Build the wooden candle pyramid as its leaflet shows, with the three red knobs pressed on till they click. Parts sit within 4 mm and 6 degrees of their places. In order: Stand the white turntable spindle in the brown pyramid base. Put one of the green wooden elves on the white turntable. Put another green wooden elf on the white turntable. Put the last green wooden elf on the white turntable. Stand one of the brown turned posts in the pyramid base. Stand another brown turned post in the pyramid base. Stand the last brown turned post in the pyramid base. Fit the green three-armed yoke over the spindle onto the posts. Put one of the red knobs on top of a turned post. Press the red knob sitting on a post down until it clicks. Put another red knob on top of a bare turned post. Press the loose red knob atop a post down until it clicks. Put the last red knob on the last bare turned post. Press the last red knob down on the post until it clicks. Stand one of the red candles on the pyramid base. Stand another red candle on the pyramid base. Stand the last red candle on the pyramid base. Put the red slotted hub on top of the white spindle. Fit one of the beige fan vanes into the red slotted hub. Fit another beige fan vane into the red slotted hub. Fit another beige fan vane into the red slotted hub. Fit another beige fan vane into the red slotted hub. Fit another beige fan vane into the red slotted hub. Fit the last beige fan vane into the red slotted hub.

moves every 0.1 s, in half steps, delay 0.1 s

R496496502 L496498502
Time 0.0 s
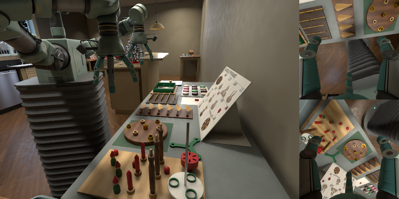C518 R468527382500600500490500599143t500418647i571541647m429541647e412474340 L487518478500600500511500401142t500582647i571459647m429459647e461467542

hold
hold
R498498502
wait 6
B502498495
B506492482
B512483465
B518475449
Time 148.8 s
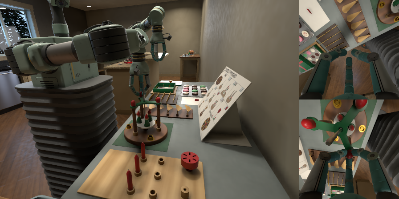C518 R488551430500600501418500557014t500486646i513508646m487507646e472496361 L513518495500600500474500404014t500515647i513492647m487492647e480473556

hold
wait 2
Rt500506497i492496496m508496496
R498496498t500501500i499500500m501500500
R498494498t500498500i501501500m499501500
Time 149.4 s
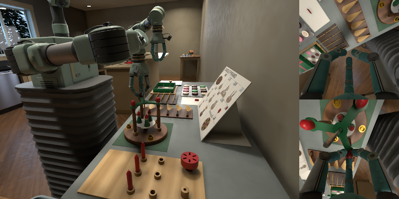C518 R487552430500600501418500557014t500486646i513508646m487507646e472497361 L513518495500600500474500404014t500515647i513492647m487492647e480473556

Rt500497500i502501500m498501500
R496488500t500496499i503501499m497501499
R496484500t500496500i503502500m497502500
R496472500m497502500
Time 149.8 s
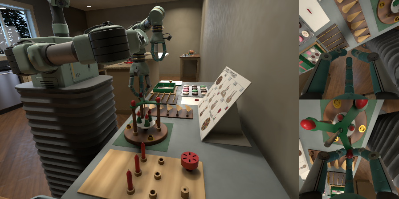C518 R487551430500600501418500557021t500482646i516509646m484509646e472496361 L513518495500600500474500403014t500515647i513492647m487492647e480473556

R498466498t500497501
R498470498i501500500m498501500
hold
Ri501500500
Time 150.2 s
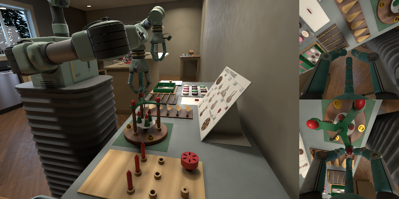C518 R488547430500600501418500557026t500479647i518511646m482511646e471493361 L513518495500600500474500404014t500515647i513492647m487492647e480473556

Ri501500501
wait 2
Rt500505500i496497500m504498500
R496500498i495497500
Rt500505500i495497500
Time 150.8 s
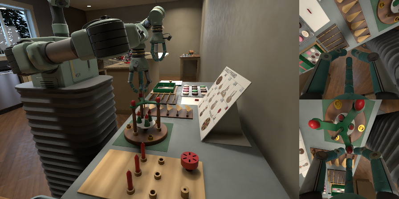C518 R488547430500600501418500557024t500481647i517510647m482510646e471493362 L513518495500600500474500404014t500515647i513492647m487492647e480473556

R498502498t500505500i495497500m504498500
R498502498t500505500i495497500m504498500
Rt500505500i495497500
R496502500t500505500i495497500m504498500
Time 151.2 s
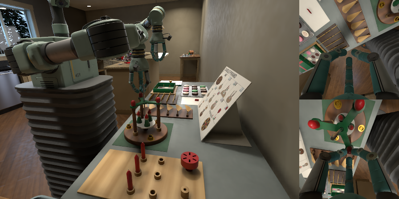C518 R488547430500600501418500557012t500487647i512506647m487508646e471493361 L513518495500600500474500404014t500515647i513492647m487492647e480473556

R496502500t500505500i495497499m504497500
R496506500t500505499i494497499m504497500
R498510498t500505500m504497500
R498514498m504498500
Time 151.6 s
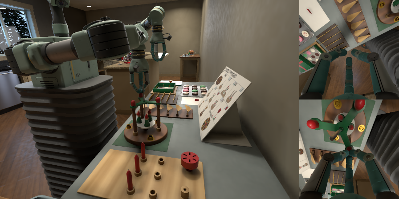C518 R487548430500600501418500557002t500492647i507504647m491505647e472494362 L513518495500600500474500404014t500515647i513492647m487492647e480473556

R498516498m503499500
R498522498t500506496i492495495m508496495
R498528496
R498532496
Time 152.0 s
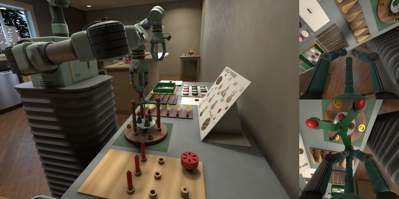C518 R487549430501600501418500557000t500493647i506504647m491505647e472494361 L513517495500600500474500403014t500515647i513492647m487492647e480473556

R498534496
R498536496
hold
hold
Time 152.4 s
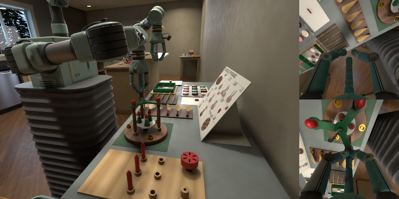C518 R487549430501600501418500557001t500493646i507504646m491505646e472495361 L512517495500600500474500403014t500515647i513492647m487492647e481473556

hold
R498516496t500504498i493496497m506497497
R496492496t500497499i501500499m500500499
R496456494t500490500i508505500m494504500
R490420490t500487501i511506501m491506501
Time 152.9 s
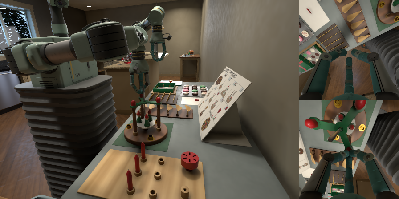C518 R488549430500600501418500557002t500491646i507504646m491505645e472494362 L513518495500600500474500403014t500515647i513492647m487492647e481473556

R467400473t500489501i511506501
R440412448i506504501m495503501
R431452415498500500500t500499500
R440490388
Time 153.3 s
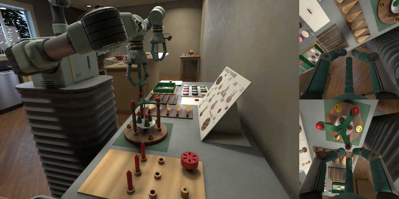C518 R483536426500600501418500557025t500479647i517510646m482510647e467485355 L513518495500600500474499404014t500515647i513492647m487492647e480473556

R467518369
R491530362
R511534359498500502500
R523534361
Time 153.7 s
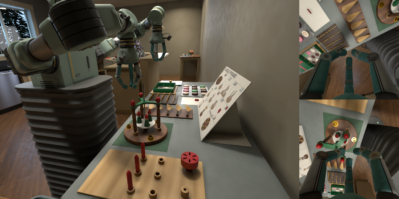C518 R478538406500600500418500557025t500480647i517511646m482510647e456487338 L513518495500600500474500404014t500515647i513492647m487492647e480473556

R531534361
R537536362
R539542364498500500500
R537554370
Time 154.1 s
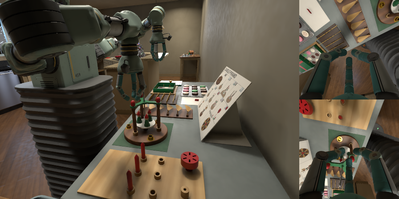C518 R484544385499600500418500557025t500480647i517511646m482510647e444490325 L513517495500600500474500403014t500515647i513492647m487492647e480473556

R532574389
R523592413
R512596444
R505586470
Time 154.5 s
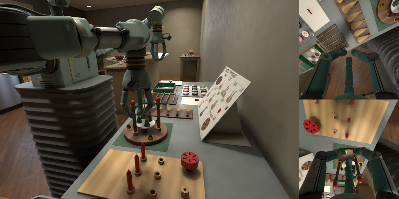C518 R489555368499600499418500557025t500480647i517511646m482510647e438497320 L513517495500600500474500403014t500515647i513492647m487492647e480473556

R501566486
R498544496
R498524500
hold
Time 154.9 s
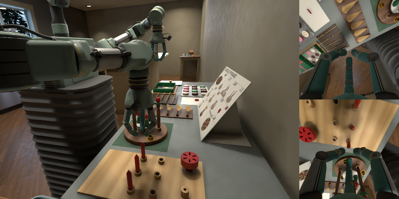C518 R489566365499600499418500557025t500480647i517511646m482510647e437502319 L513517495500600500474500404014t500515647i513492647m487492647e480473556

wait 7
R498498502
hold
hold
hold
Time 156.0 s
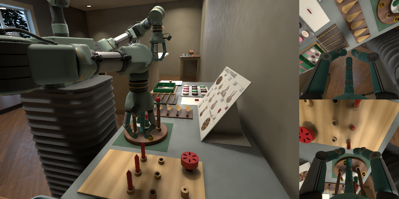C518 R489567365499600499418500557025t500480647i517511646m482510647e437503319 L513518495500600500474500403014t500515647i513492647m487492647e480473556

R500514504502500500500
R500532506
R500554506502500498500
R500566504502500498500
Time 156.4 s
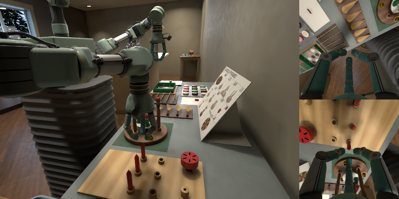C518 R490571366499600500418500557025t500480647i517511646m482510647e438505319 L513517495500600500474500404014t500515647i513492647m487492647e480473556

R498564502
R498554500
R496534500
hold
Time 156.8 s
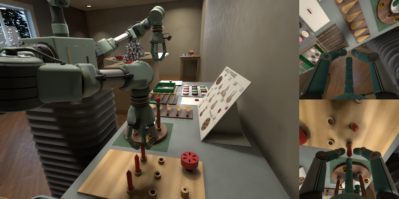C518 R490580366500600500418500557025t500480647i517511646m482510647e438511320 L513518495500600500474500404014t500515647i513492647m487492647e480473556

hold
R498500500
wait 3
Rt500504500i497498500m504498500
Rt500505500i496497500
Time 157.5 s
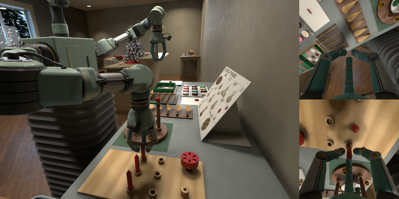C518 R490581366500600500418500557025t500480647i517511647m482510647e438512320 L513518495500600500474500403014t500515647i513492647m487492647e480473556

Rt500505500m504498500
Rt500505500i496497500m505497500
Rt500505500i496497500
Rt500505500i496498500m505497500
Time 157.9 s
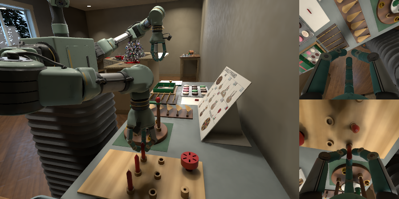C518 R490581366500600500418500557014t500486647i513507647m487507647e438512320 L513518495500600500474500403014t500515647i513492647m487492647e480473556

Rt500501500i499500500m501499500
Rt500506496i492495495m509495495
Rt500512493i484491490m516491490
Rt500516491i480488486m521488486
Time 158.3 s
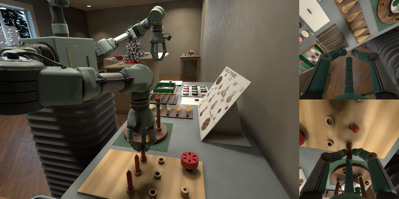C518 R490581366500600500418500557010t500488646i512507647m489506647e438512320 L513518495500600500474500403014t500515647i513492647m487492647e480473556

R498494500
R496478500m519489487
R492460506500502500500
R469452527500508500500
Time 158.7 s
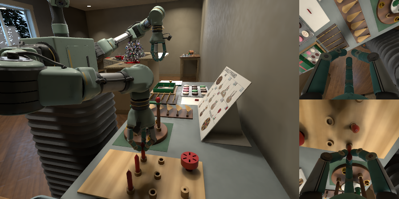C518 R490580366500600500418500557008t500489646i511506646m490506646e438510319 L513518495500600500474500403014t500515647i513492647m487492647e480473556

R442456552500514500500
R415466575500526500500
R401474590500534500500
R394480596500542500500
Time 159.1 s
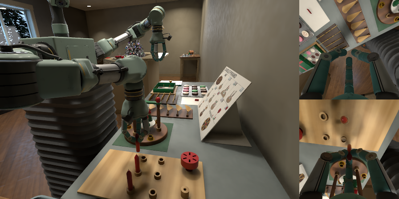C518 R481574374500600500423500564008t500489646i511506646m490506646e438509319 L513518495500600500474500404014t500515647i513492647m487492647e480473556

R394482600500544500500
R398482604500546502500
R408482612500546502500
R435482621500546502500
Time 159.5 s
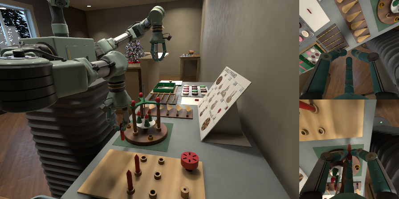C518 R465571390500600500440501580008t500489646i511506646m490506646e445513325 L513517495500600500474500403014t500515647i513492647m487492647e480473556

R467482627502546500500
R509484620502544500500
R540488605502540500500
R555494582500534500500
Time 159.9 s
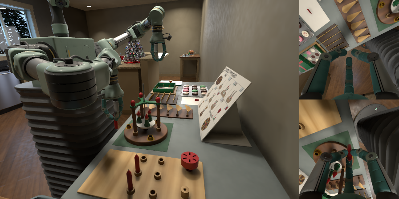C518 R461569408500600500461500592008t500489646i511506646m490506646e460517341 L513518495500600500474500403014t500515647i513492647m487492647e480473556

R554498562500524500500
R542504542500516500500
R529508529
R517512517
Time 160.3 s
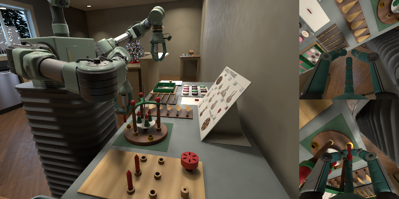C518 R469569419500600499474501596008t500489646i511506646m490506646e466518350 L513518495500600500474500404014t500515647i513492647m487492647e480473556

R508512508
R502512502
R498510498
hold
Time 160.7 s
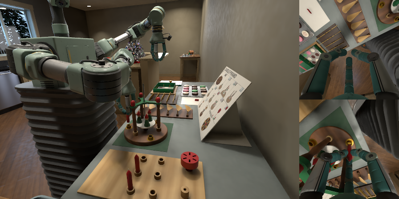C518 R471571420500600500474500597008t500489646i511506646m490506646e466519351 L513518495500600500474500404014t500515647i513492647m487492647e480473556

hold
hold
R498498500
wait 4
R496502498504500498500
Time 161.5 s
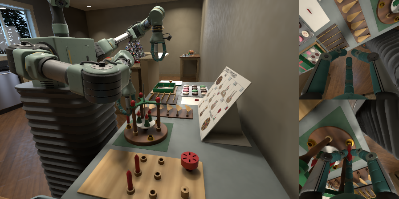C518 R471572420500600500474500597008t500489646i511506646m490506646e466520351 L513518495500600500474500403014t500515647i513492647m487492647e480473556

R496506496506500496500
R496510496
R496512496
R496512498504500498500
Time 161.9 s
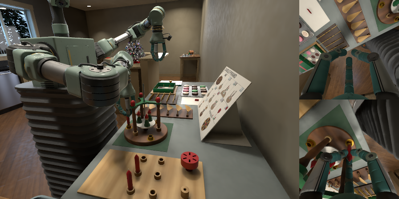C518 R471573420502600502474498597008t500489646i511506646m490506646e465521350 L513518495500600500474500403014t500515647i513492647m487492647e480473556

R496512498
R498512500
R498512500
R498512500
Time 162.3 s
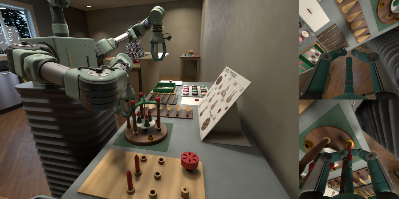C518 R471575420502600503474497597008t500489646i511506646m490506646e464523349 L513518495500600500474500404014t500515647i513492647m487492647e480473556

R498514498
R498516498
R498516498
R496518498i482489489m519489487
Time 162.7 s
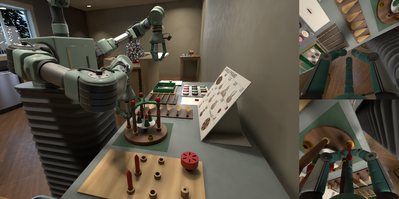C518 R471577420502600503474497597008t500489646i511506646m490506646e464525349 L513518495500600500474500403014t500515647i513492647m487492647e480473556

R496516498
R496514498
hold
hold
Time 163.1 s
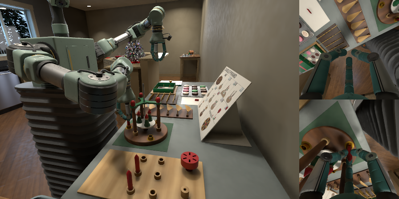C518 R471578420502600504474497597009t500489646i511506646m490506646e463526349 L513518495500600500474500404014t500515647i513492647m487492647e480473556

R498506498t500511494i486492492m515492491
R498504498t500504498i495497497m505497497
R498502498t500499500i501500500m499500500
R498500498t500498500i502501500m498501500
R498498498t500497500i503501500m497501500
R498490500t500496500i503502500m497502500
R498472500t500493500i505503500m495503500
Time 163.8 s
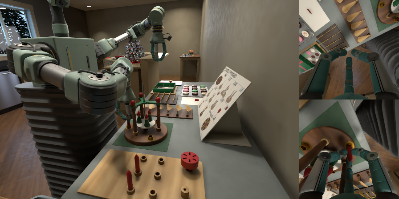C518 R471579420502600503474497597015t500485646i514508646m487508646e463526349 L513518495500600500474500404014t500515647i513492647m487492647e480473556

R494450498i503502500
R481430487
R465422469
R436438442498500502500
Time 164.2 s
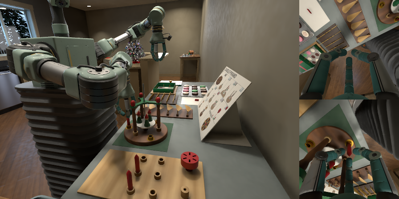C518 R469570419502600503474497597024t500480646i517509646m483510646e464520348 L513518495500600500474499404014t500515647i513492647m487492647e480473556

R417460417
R422480389
R445492370498498502500
R485496358
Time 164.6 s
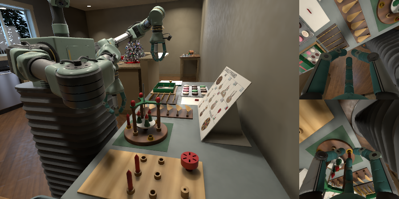C518 R458565404502600503474498597024t500480646i517510646m483510646e454517334 L513518495500600500474499404014t500515647i513492647m487492647e480473556

R520496355496498502500
R549496358
R567496363
R579496369496500500500
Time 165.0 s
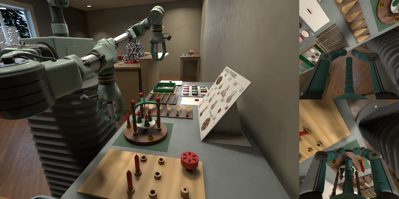C518 R464565382500600502473499596024t500480646i517509646m483510646e435512318 L513517495500600500474500403014t500515647i513492647m487492647e480473556

R583496371
R585496373496500500500
R583498377
R574502393
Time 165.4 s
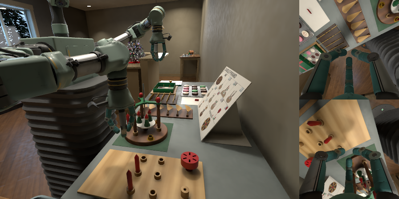C518 R477565362499600500474499596024t500480646i517509646m483510646e427509313 L513518495500600500474500403014t500515647i513492647m487492647e480473556

R561506412
R538512443
R521516467
R508514488
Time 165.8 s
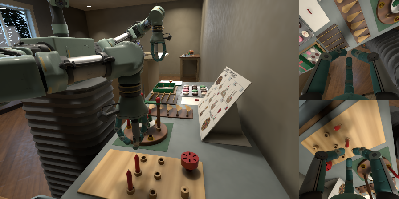C518 R485566351500600500474500596024t500480646i517509646m483510646e426508313 L513518495500600500474500404014t500515647i513492647m487492647e480473556

hold
hold
hold
hold
hold
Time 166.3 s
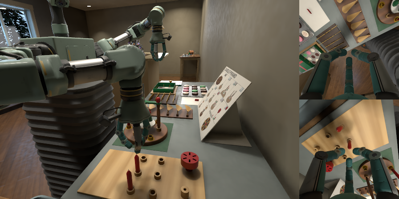C518 R486568350500600500474500596024t500480646i517510646m483510646e426509313 L513517495500600500474500403014t500515647i513492647m487492647e480473556

hold
R496514502
R496530502
R496552502
R496562500
R496560500
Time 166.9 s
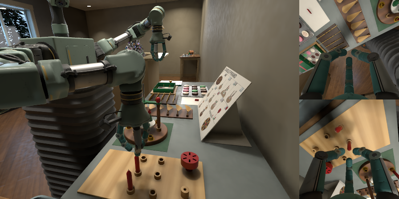C518 R485573350500600500473500596024t500480646i517510646m483510646e426513313 L513517495500600500474500403014t500515647i513492647m487492647e480473556

R496550500
R498530500
hold
hold
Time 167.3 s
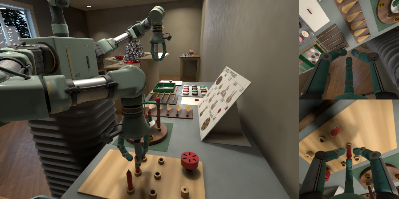C518 R485581350500600500474500596024t500480646i517509646m483510646e426516313 L513518495500600500474500403014t500515647i513492647m487492647e480473556

hold
R498498502
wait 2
Rt500504500i497498500m504498500
hold
Rm504498500
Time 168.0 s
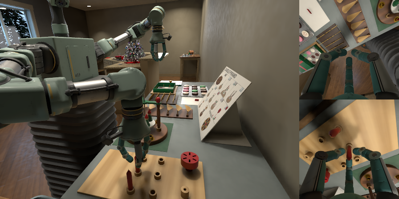C518 R485581350500600500474500596022t500481646i516509646m484509646e426516313 L513517495500600500474500403014t500515647i513492647m487492647e480473556

Rt500504500i496498500m504497500
Rm504498500
Rt500504500i496498500m504497500
Rt500504500i496498500m504497500
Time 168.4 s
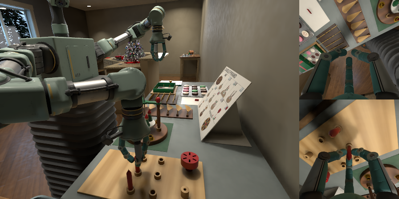C518 R485581350500600500474500596013t500485646i513507646m488507647e426516313 L513517495500600500474500403014t500515647i513492647m487492647e480473556

Rt500502499i496498498m504497498
Rt500508495i489494493m512493492
Rt500513492i482490488m519489487
R498488502t500515492i482490488m520490487
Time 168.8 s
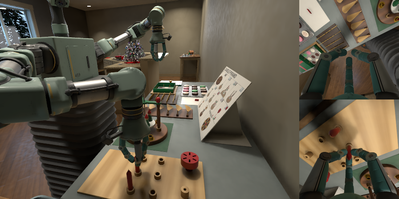C518 R485581350500600500474500596010t500487646i511506646m490505646e426516313 L513518495500600500474500403014t500515647i513492647m487492647e480473556

R498470502m519490487
R503456520
R512452550t500513493i483489488
R521456585
